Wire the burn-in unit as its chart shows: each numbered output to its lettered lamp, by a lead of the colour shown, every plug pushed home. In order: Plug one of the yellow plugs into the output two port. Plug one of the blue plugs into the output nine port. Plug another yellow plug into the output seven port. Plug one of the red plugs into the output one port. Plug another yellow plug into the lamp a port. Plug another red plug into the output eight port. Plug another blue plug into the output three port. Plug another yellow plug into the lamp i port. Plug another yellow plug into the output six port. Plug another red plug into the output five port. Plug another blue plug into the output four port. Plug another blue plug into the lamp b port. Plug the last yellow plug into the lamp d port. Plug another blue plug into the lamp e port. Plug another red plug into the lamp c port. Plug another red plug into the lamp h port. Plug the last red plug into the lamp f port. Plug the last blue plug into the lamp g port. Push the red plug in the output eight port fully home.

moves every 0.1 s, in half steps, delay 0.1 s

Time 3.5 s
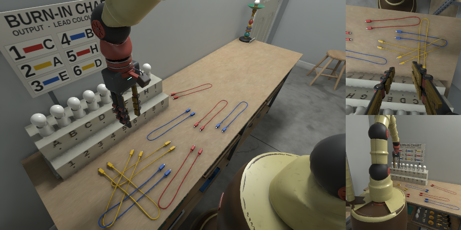C544 R469605350502600500445501417044e548474311

R430602470500506504500
R430602470500506504500
R430602470500508502500
R430602470502506502500
R430600472502506504500
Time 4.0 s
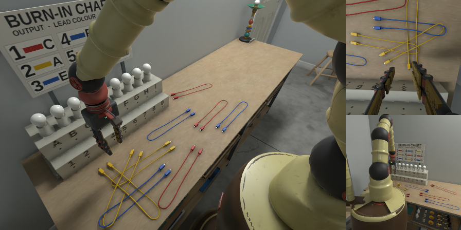C544 R450633342502600500439501421044e524490315

R434594474500506504500
R446576479
R461558485500502504500
R479528492
R494506498
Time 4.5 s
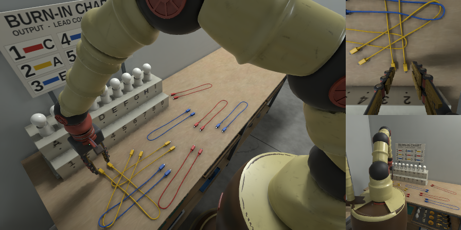C544 R436655336502600500437501423044e507508315

hold
hold
hold
hold
R502494502
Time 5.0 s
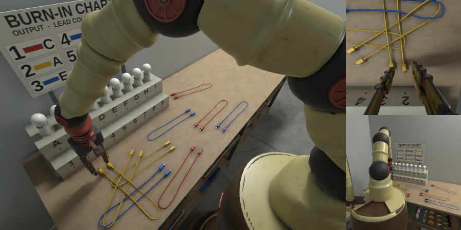C544 R435655336500600500437500423044e506509314

hold
R502494502
hold
R502496502
hold
R502504500500498500478
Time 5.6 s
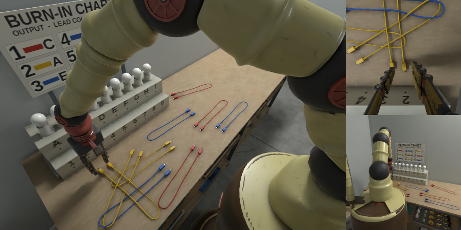C544 R435654336500600500437500423044e506509315

R502520498500492500500
R502534496500488500500
R502542498500490500500
R504542500500494502500
R504534500
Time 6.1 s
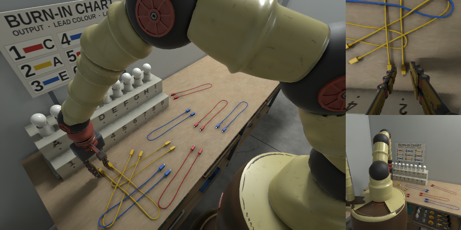C544 R435663335501600500442500418030e503513315

R504518500
R502506500
hold
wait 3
R504494500
hold
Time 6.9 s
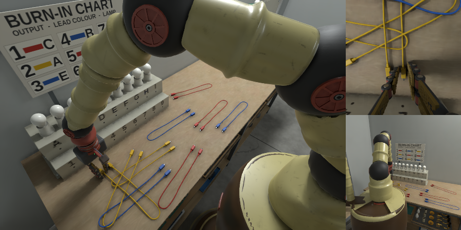C544 R435667335500600500443500418022e502517316

hold
hold
hold
R502500500
R502504500
R502506500
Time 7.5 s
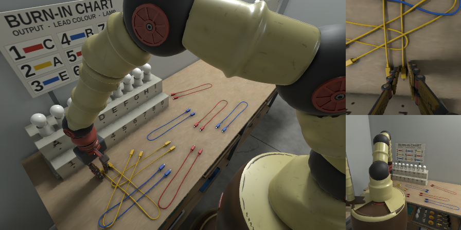C544 R435667335500600500443500418022e502516316

R502506502
R502506502
R504506500
R502496500
hold
